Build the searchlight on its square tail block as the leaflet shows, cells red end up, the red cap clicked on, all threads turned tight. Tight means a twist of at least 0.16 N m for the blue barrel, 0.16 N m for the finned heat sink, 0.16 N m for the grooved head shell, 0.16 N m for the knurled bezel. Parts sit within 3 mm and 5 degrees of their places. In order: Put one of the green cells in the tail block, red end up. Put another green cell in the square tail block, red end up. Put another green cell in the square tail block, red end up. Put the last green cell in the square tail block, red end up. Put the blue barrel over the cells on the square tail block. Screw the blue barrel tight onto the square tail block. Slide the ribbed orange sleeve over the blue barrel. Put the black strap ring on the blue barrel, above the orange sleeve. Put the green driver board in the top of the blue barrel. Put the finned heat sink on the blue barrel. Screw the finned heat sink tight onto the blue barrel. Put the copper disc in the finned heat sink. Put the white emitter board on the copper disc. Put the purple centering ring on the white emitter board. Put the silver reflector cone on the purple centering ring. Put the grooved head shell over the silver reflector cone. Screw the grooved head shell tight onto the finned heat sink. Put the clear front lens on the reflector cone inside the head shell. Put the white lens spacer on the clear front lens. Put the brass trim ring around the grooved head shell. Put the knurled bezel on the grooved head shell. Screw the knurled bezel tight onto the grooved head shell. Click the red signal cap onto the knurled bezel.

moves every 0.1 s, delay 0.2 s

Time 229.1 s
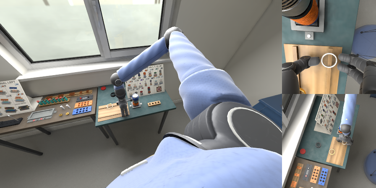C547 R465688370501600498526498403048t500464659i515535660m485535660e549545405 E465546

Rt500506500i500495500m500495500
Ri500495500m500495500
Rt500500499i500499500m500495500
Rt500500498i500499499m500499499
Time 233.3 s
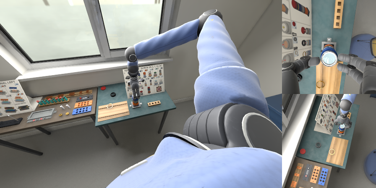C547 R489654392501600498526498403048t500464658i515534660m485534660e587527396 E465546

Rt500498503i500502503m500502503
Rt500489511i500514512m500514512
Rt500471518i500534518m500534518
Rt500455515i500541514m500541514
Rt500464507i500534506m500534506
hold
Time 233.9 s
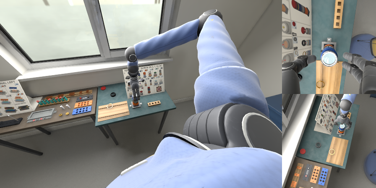C547 R489654392501600498526498403095t500442675i515560677m485560677e587527396 E465546

Rt500489498i500511499m500511499
hold
Rt500495499
R500498499t500503500i500497500m500497500
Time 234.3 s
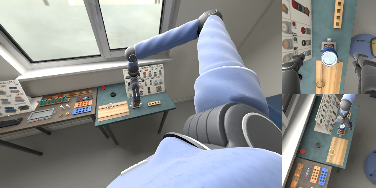C547 R489654392501600498526498403152t500411677i515589679m485589679e587527396 E465546

R500492499t500512500i500488500m500488500
R499485499
R495483498t500510499i500490499m500490499
R490486497t500507499i500490499m500490499e493492501
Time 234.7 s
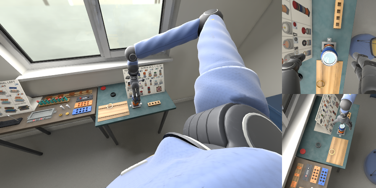C547 R489652392500600498526498403142t500417677i515581679m485581679e587526396 E465546

R479493496t500506500i500489500m500489500e480493505
R468498496t500506500i500488500m500488500e468496508
R461503495t500507500i500488500m500488500e459498509
R457505495t500507500i500488500m500488500
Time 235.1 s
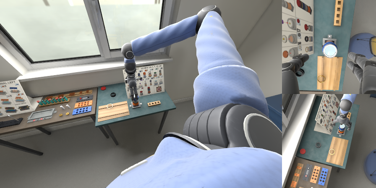C546 R482649391500600498526498403120t500426677i515568678m485568678e583523397 E465546

R455507494t500508500i500488500m500488500
R455508494501500501500t500508500i500488500m500488500
R456510494t500509500i500488500m500488500
R457512494t500509500i500495500m500495500e455507504
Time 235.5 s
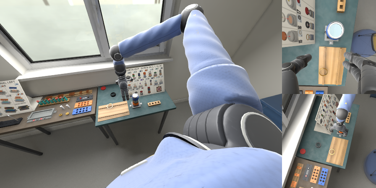C547 R465651389501600498526497403095t500436677i515553678m485553678e564522400 E465546

R457514494t500510500i500495500m500495500
R457515494t500510500
R459518495t500500499i500499500m500499500
R462521495t500502500i500496500m500496500
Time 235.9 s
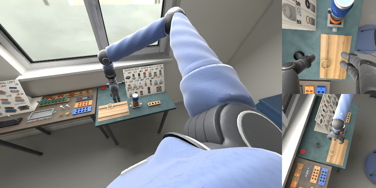C547 R447657388501600498526498403075t500447677i515545678m485545678e545525402 E465546

R465526495501500501500t500503500i500499500m500499500e462518499
R470529496t500505500
R480529497t500505500
R490526498t500502500i500499500m500499500
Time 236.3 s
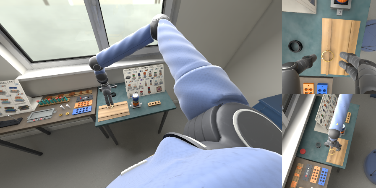C547 R431667386501600498526498403068t500451677i515542678m485542678e527531402 E465546

R497519499t500504499i500496499m500496499
R499512499t500502500i500501500m500501500
R500505498i500501500m500501500
hold
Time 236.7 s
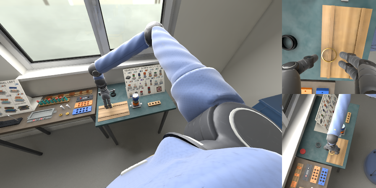C547 R427678386501600499526499403062t500456676i515540678m485540678e520539402 E465546

Rm500501500
hold
R499500499
R499505499
R499512499
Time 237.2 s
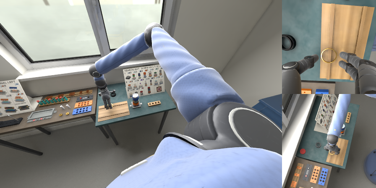C547 R427679386500600499526499403064t500456677i515542678m485542678e520540402 E465546

R499514499
R499511499e496508500
R499505499e498503500
hold
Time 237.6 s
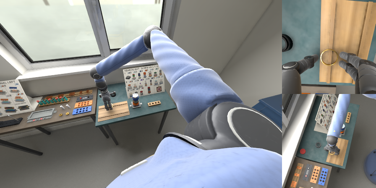C547 R427684386500600499526499403064t500456677i515542678m485542678e519543402 E465546

hold
Rt500503500i500497500m500497500
Rt500505500i500495500m500495500
Rt500505500
Rt500505500i500495500m500495500
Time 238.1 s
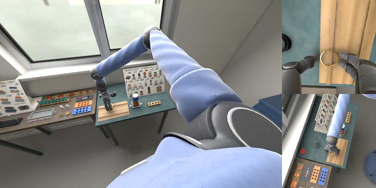C547 R427685386500600499526499403063t500457677i515542678m485542678e518543402 E465546

Rt500505500i500495500m500495500
Rt500505500i500495500m500495500
Rt500499500i500500501m500495500
Rt500503499i500498499m500498499
